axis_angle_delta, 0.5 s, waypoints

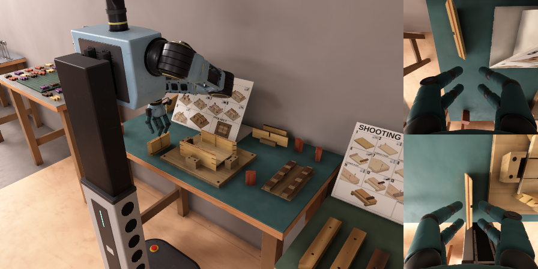R 223 66 106, 0 -1 -100, 0 -100 1, 26, tips 19 -21 131, 19 21 131, -19 20 131, -19 -21 131. L 503 320 150, 0 0 -100, -2 -100 0, 26, tips 19 21 131, 19 -21 132, -19 -21 131, -19 21 132. Base. Camera -592 -915 781, 65 58 -49, 65 -76 -4

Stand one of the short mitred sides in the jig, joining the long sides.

right position: 0.1 0.4 -4.5; rotation: 0.95 -0.24 0.20 0.6; gripper: 2.6; thumb: 0.0 0.0 0.0; index: 0.0 0.0 0.0; middle: 0.0 0.1 0.0; ring: 0.0 0.0 0.0
left position: 0.0 -0.1 0.0; rotation: 1.00 0.03 -0.06 0.1; thumb: 0.0 0.0 0.0; index: 0.0 0.0 0.0; middle: 0.0 0.0 0.0; ring: 0.0 0.0 0.0
base: 0.0 0.0 0.0
